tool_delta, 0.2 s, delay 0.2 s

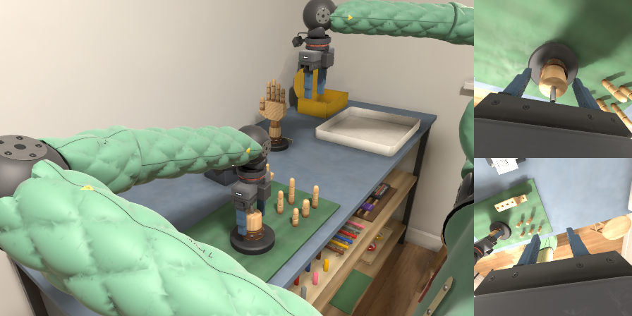R 217 284 1004, 0 100 0, 71 0 71, 52. L 24 531 728, 0 100 0, 54 0 84, 81. Camera 603, -1 44 90, 100 3 0

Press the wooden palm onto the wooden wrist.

R512466531500500535500 L493465420
